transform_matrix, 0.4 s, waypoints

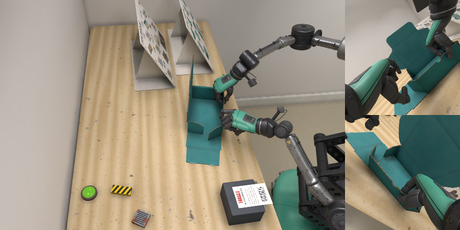R 599 -81 54, -10 -6 -99, 92 38 -11, 0, tips 16 40 124, 17 53 124, 6 50 125, -12 45 121, -27 49 110. L 573 99 105, 55 -14 -82, -80 19 -57, 25, tips 16 -19 106, 16 -74 108, 7 -44 74, -10 -40 66, -21 -39 59. Base. Camera 607 916 1001, 14 -67 -73, -97 -23 2
right matrix: -0.385 0.918 -0.098 0.599 0.923 0.381 -0.059 -0.081 -0.017 -0.113 -0.993 0.054; gripper: 0.000; thumb: 0.016 0.040 0.124; index: 0.017 0.053 0.124; middle: 0.006 0.050 0.125; ring: -0.012 0.045 0.121; little: -0.027 0.049 0.110
left matrix: -0.238 -0.799 0.552 0.573 -0.971 0.192 -0.141 0.099 0.007 -0.570 -0.822 0.105; gripper: 0.025; thumb: 0.016 -0.019 0.106; index: 0.016 -0.074 0.108; middle: 0.007 -0.044 0.074; ring: -0.010 -0.040 0.066; little: -0.021 -0.039 0.059
base: 0.000 0.000 0.000

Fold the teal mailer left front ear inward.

right matrix: -0.385 0.917 -0.102 0.599 0.923 0.380 -0.060 -0.080 -0.016 -0.117 -0.993 0.047; thumb: 0.014 0.071 0.108; index: 0.020 0.036 0.117; middle: 0.005 0.040 0.120; ring: -0.011 0.041 0.119; little: -0.027 0.050 0.109
left matrix: -0.307 -0.781 0.543 0.584 -0.952 0.255 -0.172 0.101 -0.004 -0.570 -0.822 0.061; middle: 0.007 -0.043 0.075; ring: -0.010 -0.040 0.067
